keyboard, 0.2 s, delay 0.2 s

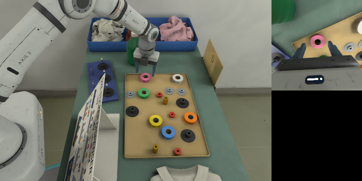R 55 668 716, 0 100 0, 95 0 -30, 73. Base. Camera 720, 1 75 66, 100 -1 0

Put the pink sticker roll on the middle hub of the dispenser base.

-
